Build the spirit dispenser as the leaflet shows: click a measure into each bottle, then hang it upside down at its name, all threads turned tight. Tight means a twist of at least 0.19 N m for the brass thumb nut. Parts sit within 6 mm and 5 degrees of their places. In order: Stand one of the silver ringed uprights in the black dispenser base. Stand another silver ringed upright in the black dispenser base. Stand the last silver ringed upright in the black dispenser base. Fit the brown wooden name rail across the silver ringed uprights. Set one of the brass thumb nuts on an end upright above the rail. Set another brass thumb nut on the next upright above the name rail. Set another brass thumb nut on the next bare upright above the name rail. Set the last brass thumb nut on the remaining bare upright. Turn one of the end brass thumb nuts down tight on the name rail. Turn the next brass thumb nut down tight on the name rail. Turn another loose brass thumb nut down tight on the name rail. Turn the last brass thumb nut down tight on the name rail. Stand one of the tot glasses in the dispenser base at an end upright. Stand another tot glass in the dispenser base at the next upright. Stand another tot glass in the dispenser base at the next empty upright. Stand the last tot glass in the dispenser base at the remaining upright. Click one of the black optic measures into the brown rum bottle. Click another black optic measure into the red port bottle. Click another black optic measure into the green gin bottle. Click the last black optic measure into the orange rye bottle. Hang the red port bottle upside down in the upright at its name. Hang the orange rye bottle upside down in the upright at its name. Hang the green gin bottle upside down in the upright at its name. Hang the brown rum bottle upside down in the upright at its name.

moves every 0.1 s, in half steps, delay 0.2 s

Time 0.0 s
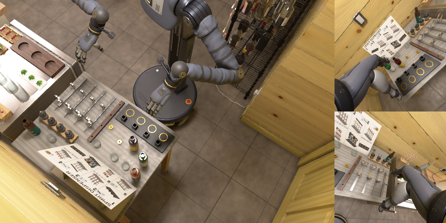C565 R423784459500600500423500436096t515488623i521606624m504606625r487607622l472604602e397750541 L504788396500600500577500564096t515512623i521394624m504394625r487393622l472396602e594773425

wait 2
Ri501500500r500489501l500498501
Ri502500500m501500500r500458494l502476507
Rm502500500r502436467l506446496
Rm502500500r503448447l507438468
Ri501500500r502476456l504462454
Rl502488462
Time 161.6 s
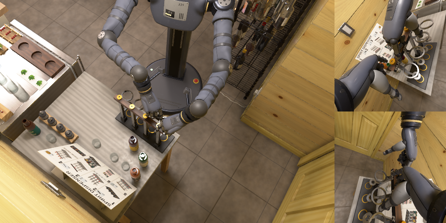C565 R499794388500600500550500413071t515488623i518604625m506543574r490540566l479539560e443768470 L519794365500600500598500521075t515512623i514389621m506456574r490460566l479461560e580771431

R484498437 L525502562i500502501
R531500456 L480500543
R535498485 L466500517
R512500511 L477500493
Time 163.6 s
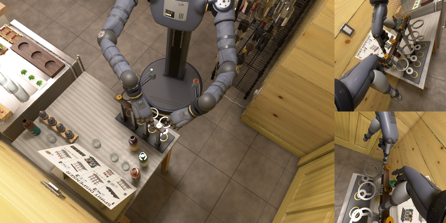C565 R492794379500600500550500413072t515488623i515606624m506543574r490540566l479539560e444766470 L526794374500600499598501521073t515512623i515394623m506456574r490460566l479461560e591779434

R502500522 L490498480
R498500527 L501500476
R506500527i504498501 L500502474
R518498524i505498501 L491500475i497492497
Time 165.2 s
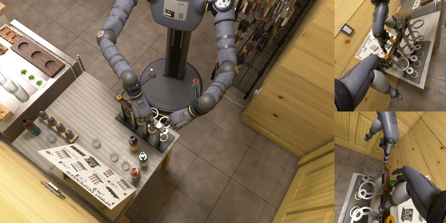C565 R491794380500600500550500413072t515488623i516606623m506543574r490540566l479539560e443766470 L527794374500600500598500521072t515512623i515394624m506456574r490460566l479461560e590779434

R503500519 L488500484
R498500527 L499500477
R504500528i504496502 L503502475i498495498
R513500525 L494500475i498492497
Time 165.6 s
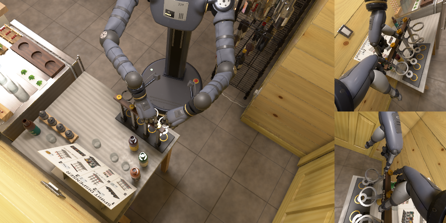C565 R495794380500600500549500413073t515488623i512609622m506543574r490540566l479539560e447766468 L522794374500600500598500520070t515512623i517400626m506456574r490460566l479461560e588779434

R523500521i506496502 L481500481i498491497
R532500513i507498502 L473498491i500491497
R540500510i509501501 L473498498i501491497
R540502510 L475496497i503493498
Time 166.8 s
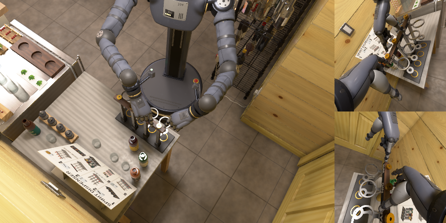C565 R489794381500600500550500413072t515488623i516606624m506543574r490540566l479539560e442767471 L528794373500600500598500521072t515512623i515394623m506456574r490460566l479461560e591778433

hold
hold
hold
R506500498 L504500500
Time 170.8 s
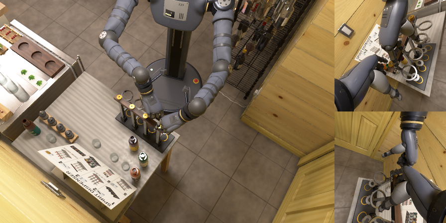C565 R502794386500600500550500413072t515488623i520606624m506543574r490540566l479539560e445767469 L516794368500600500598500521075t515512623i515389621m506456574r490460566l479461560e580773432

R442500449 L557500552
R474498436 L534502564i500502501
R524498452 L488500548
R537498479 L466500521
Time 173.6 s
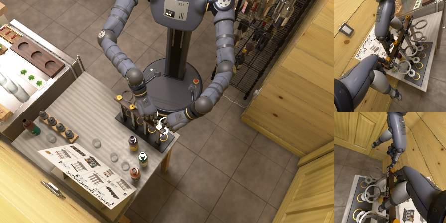C565 R496794384500600499549500413070t515488623i512602624m506543574r490540566l479539560e443767470 L522794370500600500598500521068t515512623i514402625m506456574r490460566l479461560e586776433

R528500506i502504499 L470498493i503488495
R506500517i499498501 L480498487
R471500533i497496501 L508498476i504491496
R447500517 L541498486i501500500
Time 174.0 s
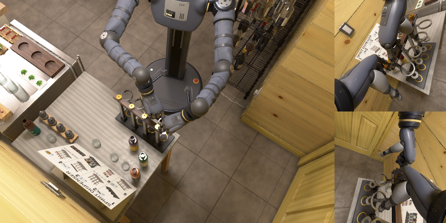C565 R503794386500600500550500414074t515488623i518609623m506543574r490540566l479539560e446767469 L518794368500600500598500521073t515512623i514393623m506456574r490460566l479461560e582773432

R445500469 L558500532i500502501
R455500441 L560502557
R480498461 L538502537
R494498487 L510500512
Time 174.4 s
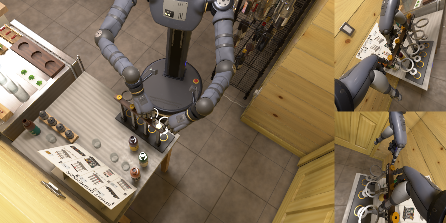C565 R491794384500600500550500413072t515488623i515606623m506543574r490540566l479539560e441768472 L526794370500600500598500520072t515512623i516395624m506456574r490460566l479461560e586775432

hold
R492500503
hold
hold
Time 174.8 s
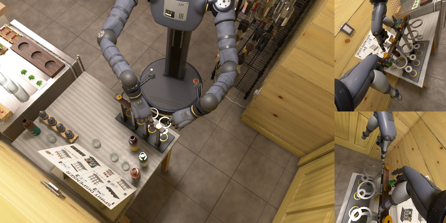C565 R489794381500600500550500413072t515488623i515606623m506543574r490540566l479539560e443766470 L528794373500600500598500521072t515512623i516394624m506456574r490460566l479461560e592779434

R526500486e522486486 L478500514
R544502477 L457500525
R533500493 L464500511
R513500513 L485500488
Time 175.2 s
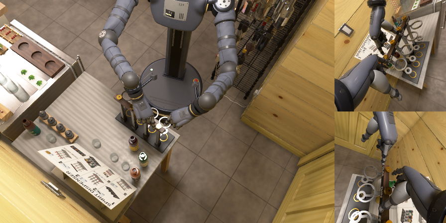C565 R493794379500600500550500414072t515488623i515606623m506543574r490540566l479539560e445765469 L525794375500600500598500521072t515512623i516394624m506456574r490460566l479461560e591779434

R501500523 L499498477
R498500527i503497502 L503500475i497497499
R507500526i505495503 L496502474i497494498
R518502524i506494503 L486502478i496492497
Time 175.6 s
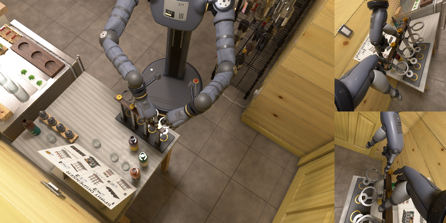C565 R495794381500600499549500413074t515488623i511610621m506543574r490540566l479539560e446765468 L523794373500600500598500520070t515512623i519400626m506456574r490460566l479461560e588778433

R528504518i508493504 L478502483i496488496
R538504511i509492504 L470500490i495483494
R546504513i510491504 L467502490i495475492
R547504522i511491504 L471502485i494467489
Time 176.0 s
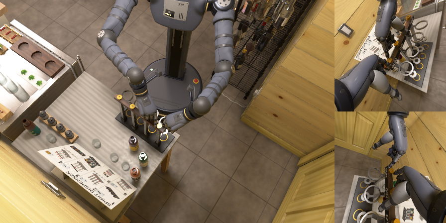C565 R496793383499600498546499411074t515488623i510609621m506543574r490540566l479539560e443767470 L520794370500600501598500520062t515512623i518414629m506456574r490460566l479461560e584775432

R526506538i512492504 L494504473i494458487
R501506542i513493504 L524504471i494452485
R466504495i507498501 L550502508i497467485
R442500447i497504499 L560500554i502505503
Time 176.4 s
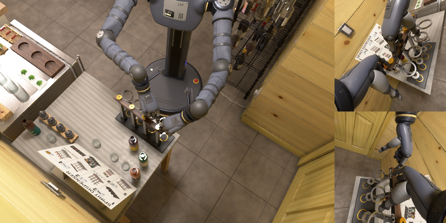C565 R499794388500600499547499411070t515488623i519601625m506543574r490540566l479539560e442768471 L519794366500600500598500520074t515512623i513391622m506456574r490460566l479461560e581772431

R463500445i494506498 L538502559i504515508
R492500465 L513502539i503515508
R509500480i497501499 L491504523
R515502490 L477502512
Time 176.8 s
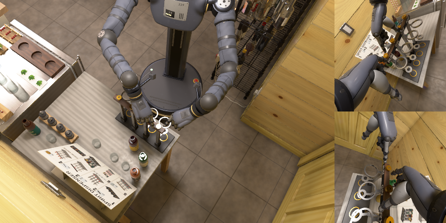C565 R490794380500600500550500413072t515488623i517605624m506543574r490540566l479539560e444766470 L529794374500600500598500521075t515512623i514389621m506456574r490460566l479461560e592779434

R525502506 L467500497
R532502520 L464496480
R523502525e485504507 L471496476
R512502526i503505499 L484498479
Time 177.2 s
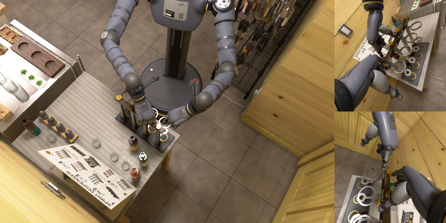C565 R495794379500600500550500413070t515488623i515601625m506543574r490540566l479539560e447765468 L523795375500600500598500521072t515512623i515395624m506456574r490460566l479461560e590781434

R510502520i506505499 L493502485i498488496
Ri507503500 Li497484495
Ri509499501 Li497481493
Li496478492
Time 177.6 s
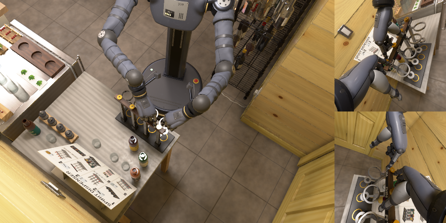C565 R495795382499600499547500412073t515488623i510608622m506543574r490540566l479539560e444766470 L521794372500600501598500519066t515512623i519407628m506456574r490460566l479461560e585777433

Ri511497503 Li496476491
L494504494i495475490
R520498509i512495504 L488502489i495474489
R526498514i513494504 L486502483i494473488
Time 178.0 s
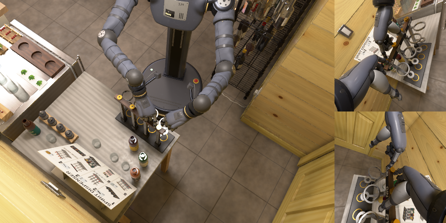C565 R494795382499600500546500411074t515488623i510609621m506543574r490540566l479539560e444766470 L521794372500600500598500519067t515512623i519404627m506456574r490460566l479461560e586777433

R526498522i514493504 L487502480i491472488
R524498527i515491505 L489504479i489472487
R527498523i516488506 L488504481i486472487
Ri517484508 Li484472487
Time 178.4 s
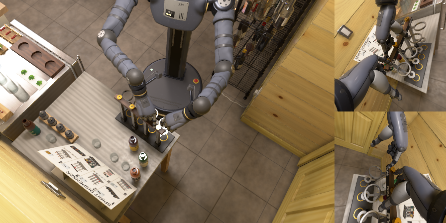C565 R494795383499600500544501410076t515488623i510613619m506543574r490540566l479539560e443767470 L521793370500600501598500517066t515512623i523407626m506456574r490460566l479461560e584775432

R502500503i502497501 Li490485492
Ri494504498 Li495495497
Ri492506498 Li496499500
R497494499i493506498 L502498499i498503502
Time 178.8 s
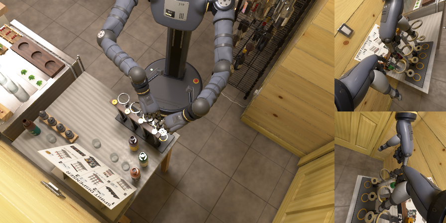C565 R498795386500600500549500413069t515488623i524599626m506543574r490540566l479539560e442768471 L520794369500600501598500519075t515512623i512388619m506456574r490460566l479461560e582774432

R494478499502498499500 L512502504i499505503
R487472491502496499500 L521504510i499505502
R477484479 L527506513i499505502
R469500470 L529508512i498504501e538518507
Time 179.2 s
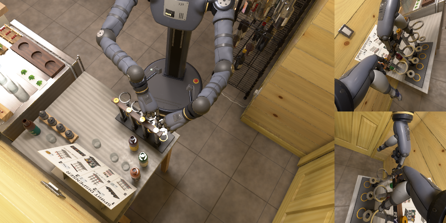C565 R497791386500600500551500414071t515488623i516604624m506543574r490540566l479539560e442767471 L521793370499600500598501519071t515512623i514396624m506456574r490460566l479461560e584775432

R467502467 L528506518i502500501
R472504475 L526502519i503496499
R486518490 Li503494499
R496528500 L506498501
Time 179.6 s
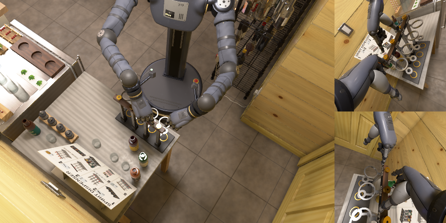C565 R490791380501600501551500414071t515488623i516604624m506543574r490540566l479539560e444764469 L527795374500600500598500520070t515512623i513399625m506456574r490460566l479461560e591779434

R493516507 L503496493
R491500508 L505496490
L504496495
L503498501
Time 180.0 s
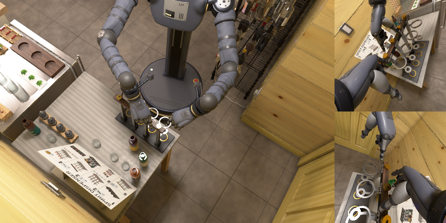C565 R488794380500600500551500414071t515488623i516604624m506543574r490540566l479539560e443766470 L529794373500600500598500521072t515512623i515396624m506456574r490460566l479461560e593779434

R501500502
R501502497 L499502503
R502502489 L496502512
R511502484 L490502518
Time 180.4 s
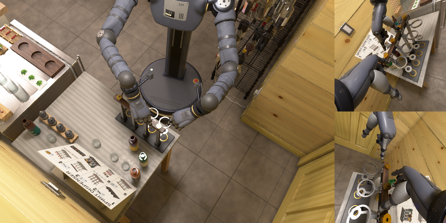C565 R488794380500600500551500414071t515488623i516604624m506543574r490540566l479539560e443766470 L529794373500600500598500521072t515512623i515395624m506456574r490460566l479461560e593779434

R520502487 L482502516
R524502497 L474502504
R529500512 L466500488
R525502524 L466496477
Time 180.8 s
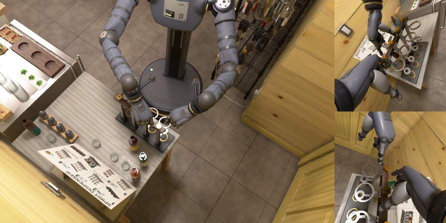C565 R491795378500600501551500414071t515488623i516604624m506543574r490540566l479539560e446765468 L526794376500600500598500521072t515512623i515395624m506456574r490460566l479461560e593781435

R512502526 L476496477
R510502522 L488500484i499493497
Ri506501500 L496502490i497487496
Ri508499501 Li497483494
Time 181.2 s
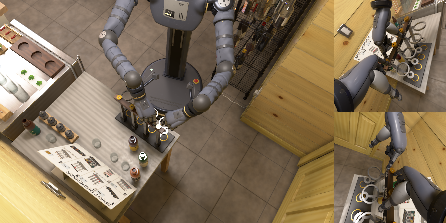C565 R494795382500600500550500413072t515488623i510606623m506543574r490540566l479539560e445767469 L521794372500600501598500520066t515512623i518406627m506456574r490460566l479461560e586777433

Li497481493
Ri509498502 Li496479492
R512500507i510498502 Li496478492
R515500509i511498502 L493502493i495477491
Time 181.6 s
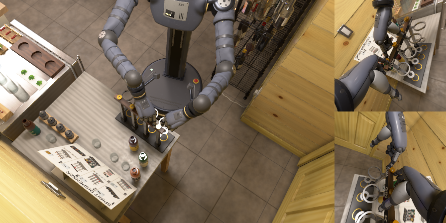C565 R494795382500600500549500413072t515488623i510607622m506543574r490540566l479539560e444767470 L521794372500600501598500519067t515512623i519405627m506456574r490460566l479461560e586776433

R519498512i512497502 L487500487i494476490
R522498517i513496503 L484500482i493475489
R522498524i514495503e489498505 L487502480i492474489
R524498527i515493504e489500505 L488502481i490473489
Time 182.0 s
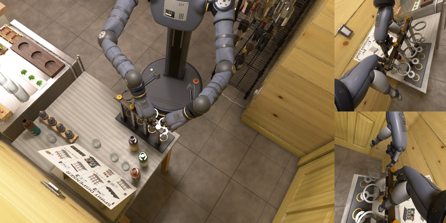C565 R494795382500600500547500412073t515488623i510608622m506543574r490540566l479539560e444767470 L521794371500600501598500519066t515512623i521406626m506456574r490460566l479461560e585776432

Ri516489506 Li487472488
Ri517485507 L491504487i486471488
Ri518482508 Li484471488
Ri519480509 Li483472489
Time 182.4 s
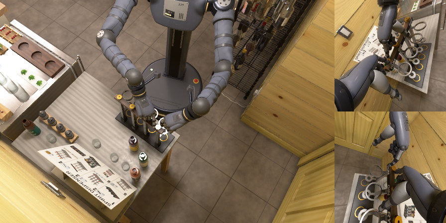C565 R493796384499600501545501411077t515488623i510615619m506543574r490540566l479539560e442767471 L520793370500600501599500517064t515512623i523410626m506456574r490460566l479461560e583774432

Ri519480508 Li482473490
Ri506493502 Li485483492
R494502494i494507498 L494498499
R491500489i490511497 L498498504i492493495
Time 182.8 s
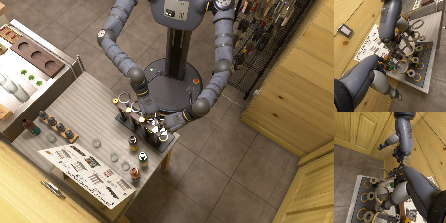C565 R497795386500600501550501413066t515488623i528594628m506543574r490540566l479539560e443767470 L520794369500600501598500519073t515512623i510393621m506456574r490460566l479461560e583773432

R492498484i492509497 L505500511i493494495
R490496480i494504498 L511500517i494495496
R484498482 L517502515i495495497
R475498483i498503499 L519502512i496498499
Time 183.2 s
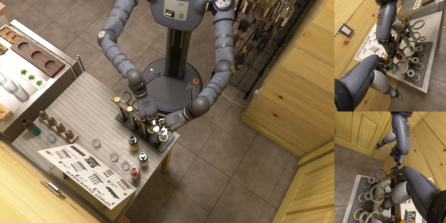C565 R496795383500600500551500414071t515488623i518604625m506543574r490540566l479539560e443767470 L521794371500600500598500520071t515512623i510396623m506456574r490460566l479461560e585775432

R468492487i495507497 L520498509i499502501
R471482492i497509497 L518490505i502503502
R477472505i498504498 L510476508i505502502
R473464517i500502499 L498464515
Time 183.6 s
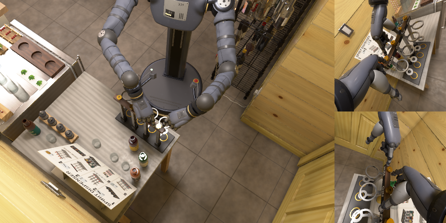C565 R491793381501600500552500414071t515488623i516604624m506543574r490540566l479539560e444765469 L525794373500600500598500520073t515512623i510393622m506456574r490460566l479461560e590778434

R456470535 L473466532
R435484551i500499500 L449478547
R431506551 L441504549
R443524541 L449524542
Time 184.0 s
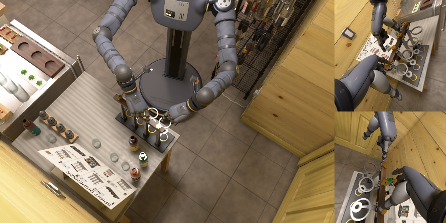C565 R483787386500600500551500414072t515488623i515606623m506543574r490540566l479539560e438764472 L522787378500600500598500521072t515512623i515394623m506456574r490460566l479461560e590777433

R470534524 L471532525
R491530508 L492530510
R500518500 L501518502
hold
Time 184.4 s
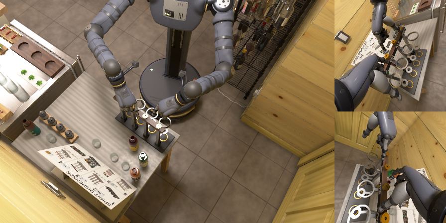C565 R473792393501600500551500414072t515488623i515605623m506543574r490540566l479539560e427769481 L513792386500600500598500521072t515512623i515394623m506456574r490460566l479461560e587782435

R498500501
hold
L500500500
hold
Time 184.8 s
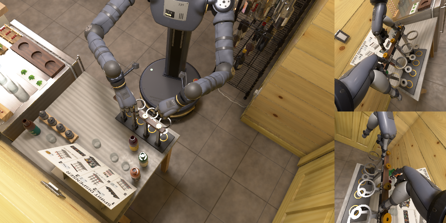C565 R473794393500600500551500414072t515488623i515605623m506543574r490540566l479539560e427770481 L513793386500600500598500521072t515512623i515394623m506456574r490460566l479461560e587783435

hold
hold
hold
hold
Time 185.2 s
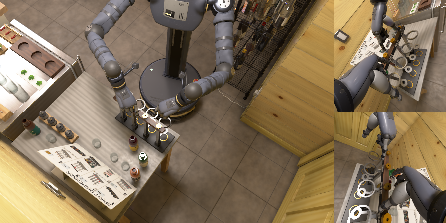C565 R473794393500600500551500414072t515488623i515605623m506543574r490540566l479539560e427770481 L513794386500600500598500521072t515512623i515394623m506456574r490460566l479461560e587783435

R498500501
L498498501
R498500501
L498500501
hold
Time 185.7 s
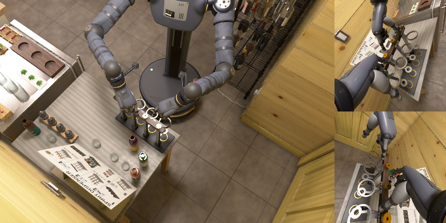C565 R473794393500600500551500414072t515488623i515605623m506543574r490540566l479539560e426770481 L513793386500600500598500521072t515512623i515394623m506456574r490460566l479461560e587783435

R500500500
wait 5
R528500485498502501500 L475500513
R549500473498504501500e535488469 L455500522
R540500489 L465500508
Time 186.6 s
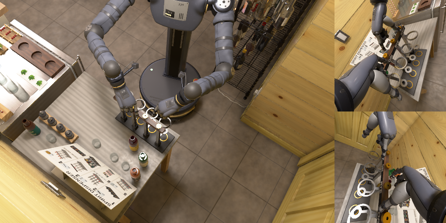C565 R472794393500600500551500414072t515488623i515605623m506543574r490540566l479539560e426770481 L513793386500600500598500521072t515512623i515394623m506456574r490460566l479461560e587783435

R515500512 L487500487
R502500525 L498500478
R499500529 L503502475
R507502526i505497502 L497502473i497494498
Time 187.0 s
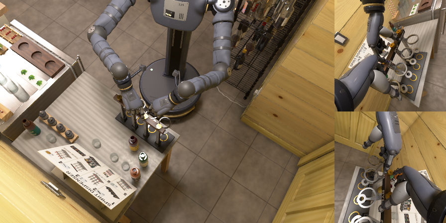C565 R479794391500600500549500413073t515488623i513607622m506543574r490540566l479539560e430769478 L506793387500600500598500520071t515512623i517397625m506456574r490460566l479461560e582783435

R518502521i506498502 L487502475i497492497
R527502513i507499501 L477502486i497488496
R532504506i507503500 L469502496i499486495
R529502505 L469498496i502488496
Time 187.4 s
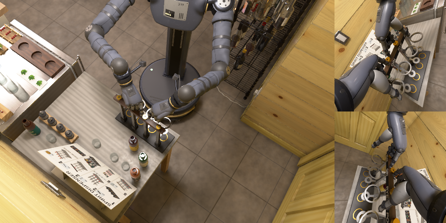C565 R480793396500600499548499412070t515488623i512601624m506543574r490540566l479539560e427770481 L506793382500600500598500521068t515512623i514403626m506456574r490460566l479461560e580780434

R519500514i500503499 L474498493i503488496
R488498529i498501500 L501498483i504490496
R457498530500500500500i497501500 L537498476i502501501
R443500484 L559500515i501505502
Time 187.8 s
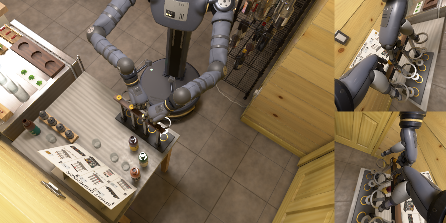C565 R486794398500600500550500413071t515488623i518604624m506543574r490540566l479539560e429771480 L501794380500600501598500521074t515512623i513390622m506456574r490460566l479461560e575777434

R447500439 L559502560i500505502
R491498437 L519502559i500503501
R532500461 L474500541
R530500491 L465500513
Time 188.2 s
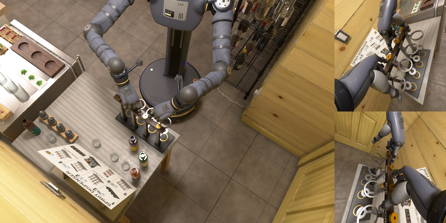C565 R475794395500600500550500413071t515488623i515605624m506543574r490540566l479539560e426770482 L510794384500600500598500521073t515512623i515393623m506456574r490460566l479461560e584782435

R509500513 L482500490
R500500526i501501500e481502515 L498498478
R501500528e479500516 L504500473
R511500524i504500501 L497502473i498494498
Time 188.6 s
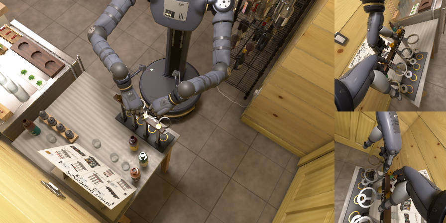C565 R479794391500600500549500413072t515488623i513606623m506543574r490540566l479539560e430770478 L506794387500600500598500520070t515512623i516398625m506456574r490460566l479461560e582783435

R519500523 L486500478i498492497
R527500516i507501500 L474500488i498489496
R533502507i507505499 L467500497i500487495
R532502506i505509497 L470498498i503488496
